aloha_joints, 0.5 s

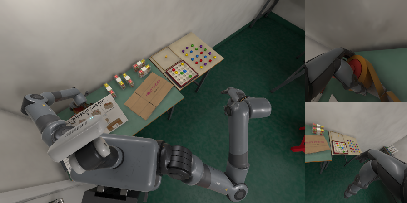R joints -23 56 50 135 74 -92 13, 383 -470 1275, 0 0 -100, 100 0 0, 96, tips 17 -13 122, 29 106 123, 6 107 125, -18 107 121. L joints 55 72 -108 73 -121 52 -54, 407 549 852, -8 0 -100, -5 -100 1, 96, tips 15 10 122, 29 -109 122, 6 -110 124, -18 -105 121. Torso joints 843. Base. Camera 52 -140 1968, 39 7 -92, 12 -99 -2
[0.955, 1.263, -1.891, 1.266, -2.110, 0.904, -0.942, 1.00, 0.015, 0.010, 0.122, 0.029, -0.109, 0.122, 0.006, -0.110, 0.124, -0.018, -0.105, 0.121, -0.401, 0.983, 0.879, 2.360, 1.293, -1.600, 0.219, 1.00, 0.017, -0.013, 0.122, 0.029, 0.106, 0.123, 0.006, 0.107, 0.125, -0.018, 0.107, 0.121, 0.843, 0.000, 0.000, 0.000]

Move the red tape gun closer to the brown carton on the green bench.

[1.128, 1.559, -1.866, 1.580, -2.100, 1.063, -1.040, 0.91, 0.019, -0.024, 0.125, 0.028, -0.087, 0.126, 0.006, -0.093, 0.126, -0.018, -0.105, 0.121, -0.401, 0.983, 0.879, 2.360, 1.292, -1.599, 0.219, 1.00, 0.017, -0.013, 0.122, 0.029, 0.106, 0.124, 0.006, 0.107, 0.125, -0.018, 0.107, 0.121, 0.844, 0.000, 0.000, 0.000]
